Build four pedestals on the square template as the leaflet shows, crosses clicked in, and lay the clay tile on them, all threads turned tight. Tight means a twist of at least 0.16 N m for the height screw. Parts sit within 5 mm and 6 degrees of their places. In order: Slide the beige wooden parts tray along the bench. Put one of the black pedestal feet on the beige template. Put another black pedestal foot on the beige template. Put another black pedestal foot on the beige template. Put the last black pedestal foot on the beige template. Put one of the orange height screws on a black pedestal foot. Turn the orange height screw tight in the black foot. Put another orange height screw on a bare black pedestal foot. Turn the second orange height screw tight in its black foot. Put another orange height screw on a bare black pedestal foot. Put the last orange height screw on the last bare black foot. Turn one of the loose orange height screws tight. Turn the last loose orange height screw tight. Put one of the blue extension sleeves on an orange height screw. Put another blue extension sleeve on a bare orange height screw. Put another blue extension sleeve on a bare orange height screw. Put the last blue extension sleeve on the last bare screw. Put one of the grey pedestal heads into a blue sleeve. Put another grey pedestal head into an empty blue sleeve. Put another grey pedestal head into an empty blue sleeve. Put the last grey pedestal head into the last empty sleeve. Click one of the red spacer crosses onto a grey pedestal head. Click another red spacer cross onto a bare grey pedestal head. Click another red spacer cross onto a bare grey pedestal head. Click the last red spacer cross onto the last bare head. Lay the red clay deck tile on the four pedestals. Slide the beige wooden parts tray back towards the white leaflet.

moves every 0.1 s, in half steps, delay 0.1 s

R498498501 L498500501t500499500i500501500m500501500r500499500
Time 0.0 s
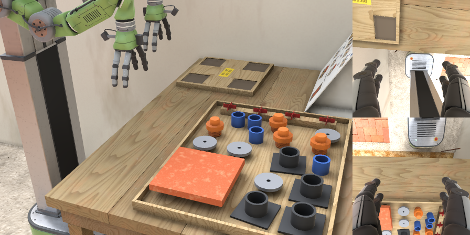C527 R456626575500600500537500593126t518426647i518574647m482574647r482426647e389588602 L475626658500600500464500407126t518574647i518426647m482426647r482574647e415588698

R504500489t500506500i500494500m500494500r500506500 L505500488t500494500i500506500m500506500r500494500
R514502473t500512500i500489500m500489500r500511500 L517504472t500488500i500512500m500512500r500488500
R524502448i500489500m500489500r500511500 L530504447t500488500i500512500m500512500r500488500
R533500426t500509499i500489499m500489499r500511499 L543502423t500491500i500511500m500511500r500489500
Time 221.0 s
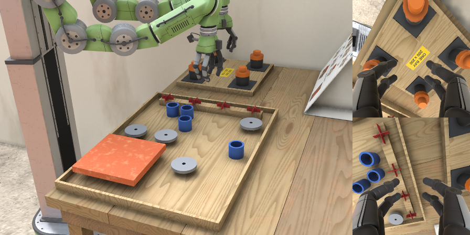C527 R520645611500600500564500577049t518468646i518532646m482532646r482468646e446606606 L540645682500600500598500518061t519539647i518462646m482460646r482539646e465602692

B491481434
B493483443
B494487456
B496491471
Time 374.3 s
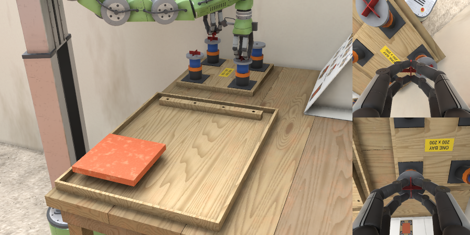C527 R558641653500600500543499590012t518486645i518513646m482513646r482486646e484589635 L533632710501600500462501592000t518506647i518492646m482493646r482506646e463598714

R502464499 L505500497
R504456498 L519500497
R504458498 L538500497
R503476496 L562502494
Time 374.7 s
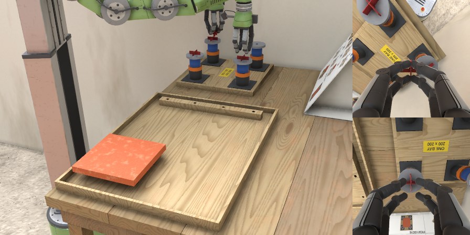C527 R558633654501600501543499590017t518483647i518516646m482517647r482484647e485586635 L535631710501600500462501592000t518506647i518492646m482493646r482506646e464597714

R503494496500502500500 L575502494
L569502495
L552502497
R501502497 L530502497
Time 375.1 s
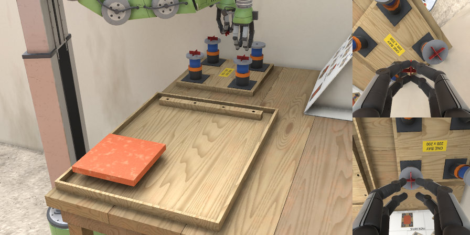C527 R558631653501600500544499590017t518483647i518516646m482517647r482484647e485584635 L549631709500600500462500592000t518506647i518492646m482493646r482506646e476595713

hold
hold
hold
hold
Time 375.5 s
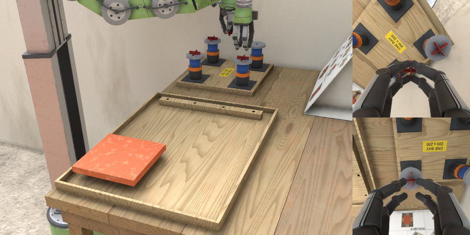C527 R558631653501600500544499590017t518483647i518516646m482517647r482484647e485584635 L551631709501600500462501592000t518506647i518492646m482493646r482506646e479595713

hold
L504504498
L504506498
hold
hold
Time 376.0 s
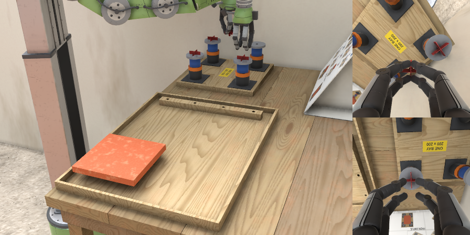C527 R558631653501600500544499590017t518483647i518516646m482517647r482484647e485584635 L551632709500600500462501592000t518506647i518492646m482493646r482506646e479595713

hold
B501500495
B503499482
B506498464
R504504494501500502500 B508496448
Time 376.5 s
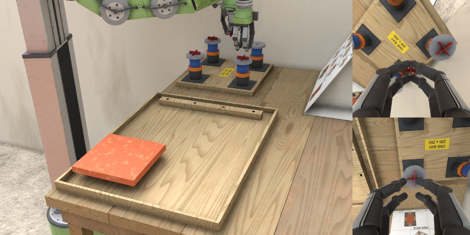C527 R558631648501600500547500588017t518483647i518516646m482517647r482484647e485584633 L553632704501600499465501594000t518506647i518492646m482493646r482506646e481595711

B510496439
B510496438
B509497445
B509498456
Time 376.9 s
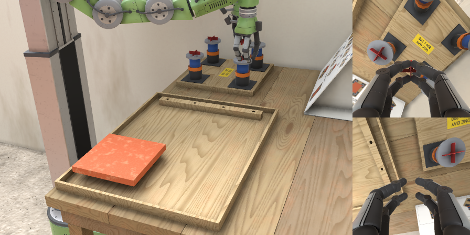C527 R556632617500600501561500579017t518483647i518516646m482517647r482484647e481584617 L560632673500600500481500598000t518506647i518492646m482493646r482506646e489595695

B507500472
hold
hold
hold
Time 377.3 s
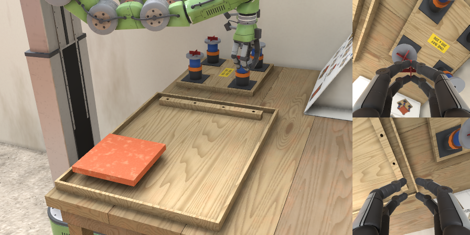C527 R553632604500600501567499574017t518483647i518516646m482517647r482484647e476584610 L562632660500600500489500599000t518506647i518492646m482493646r482506646e491596687

hold
hold
hold
R494500501
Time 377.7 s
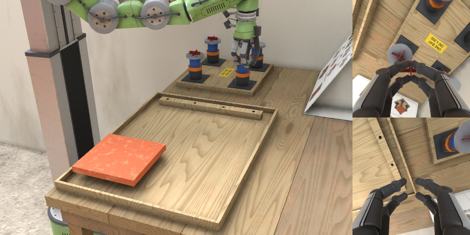C527 R554632606500600501566499575017t518483647i518516646m482517647r482484647e476584611 L561632662500600500488500599000t518506647i518492646m482493646r482506646e491596688

hold
L496500506
hold
L500502504500502500500t500490495m500511495r500489495 B500500500
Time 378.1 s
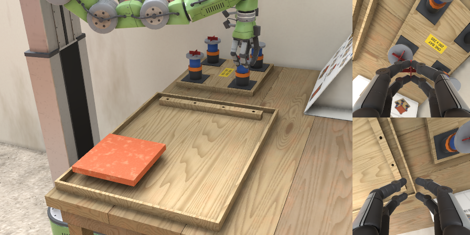C527 R553631607500600501566499575017t518483647i518516646m482517647r482484647e477584611 L561632662500600500488500599000t518506647i518492646m482493646r482506646e491596688

L509500518500508500500
L518498538500516500500
L532496560500526500500
L543500579500534500500
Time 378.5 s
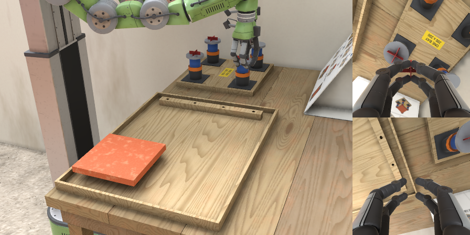C527 R553631606500600501566499575017t518483647i518516646m482517647r482484647e476584611 L564631667500600500496500600000t518506646i518492646m482493646r482506646e492595689

L548502593500540500500
L546504598499542498500
L541512598499542498500
L535522594499538498500
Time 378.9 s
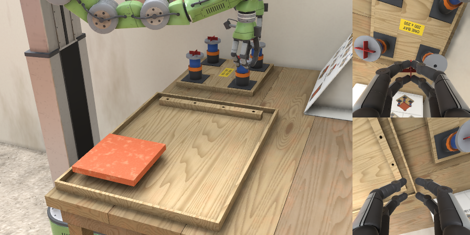C527 R553632606500600501567499575017t518483647i518516646m482517647r482484647e476584611 L575632685500600499524501597000t518506646i518492646m482493646r482506646e499591696

L524526582501532497500
L515526562501522497500
L505518533502512499500
hold
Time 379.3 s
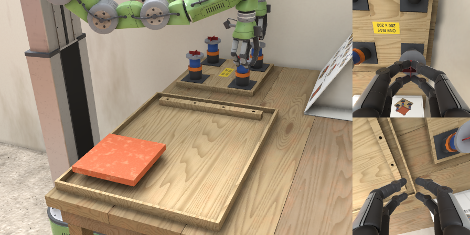C527 R553631607500600501566499575017t518483647i518516646m482517647r482484647e476584611 L580637700500600499544501590000t518506646i518492646m482493646r482506646e503590704

hold
hold
hold
hold
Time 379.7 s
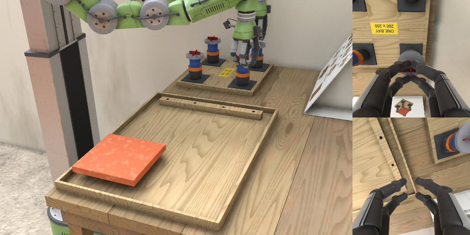C527 R553631606500600501566499575017t518483647i518516646m482517647r482484647e476584611 L580637700500600500544500590000t518506646i518492646m482493646r482506646e503590705

R495500504
hold
hold
hold
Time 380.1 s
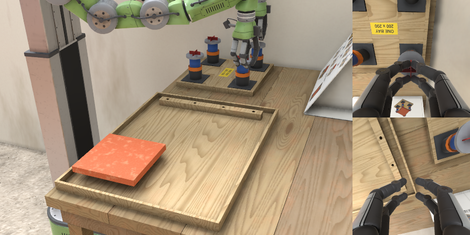C527 R553631607500600501566499575017t518483647i518516646m482517647r482484647e476584611 L580637700500600500544500590000t518506646i518492646m482493646r482506646e503590705

hold
hold
L494500505
L493498508
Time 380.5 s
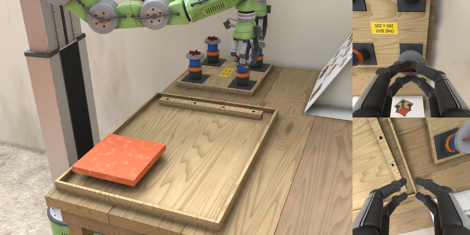C527 R553631606500600501566499575017t518483647i518516646m482517647r482484647e476584611 L580637700500600500544500590000t518506646i518492646m482493646r482506646e503590705

L493498508
hold
hold
hold
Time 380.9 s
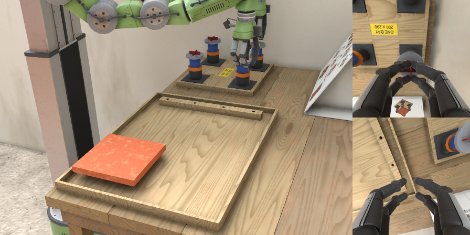C527 R553631607500600501566499575017t518483647i518516646m482517647r482484647e476584611 L580637701500600500544500590000t518506646i518492646m482493646r482506646e503590705

L494504501
L494510501
L494516501
L495520503
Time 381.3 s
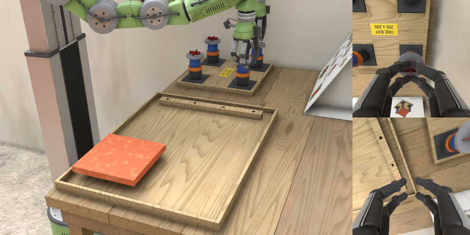C527 R553631607500600501566499575017t518483647i518516646m482517647r482484647e476584611 L580638700500600500544500590000t518506646i518492646m482493646r482506646e503591705

L495520503
L495516503
hold
L497504504
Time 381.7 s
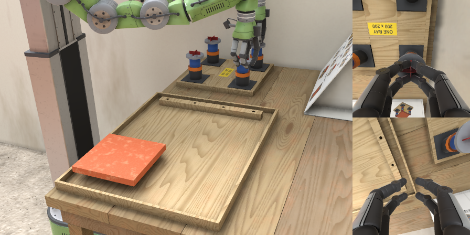C527 R553631607500600501566499575017t518483647i518516646m482517647r482484647e476584611 L579642700500600500544500590000t518506646i518492646m482493646r482506646e502593705

hold
hold
hold
hold
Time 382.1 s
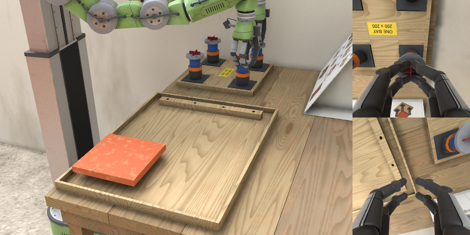C527 R553631607500600501566499575017t518483647i518516646m482517647r482484647e476584611 L580642700500600500544500590000t518506646i518492646m482493646r482506646e502593705

hold
Lt500480489i500530481m500526485r500474485
Lt500467476i500545461m500543466r500457465
Lt500460465i500552444m500551449r500449448
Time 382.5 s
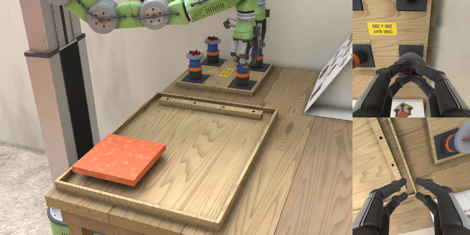C527 R553631607500600501566499575017t518483647i518516646m482517647r482484647e476584611 L580642700500600500544500590000t518505646i518493646m482493646r482506646e502593705

L495504503t500460465i500552444m500550449
L495514503
L495524503m500550449
L495534503t500462467
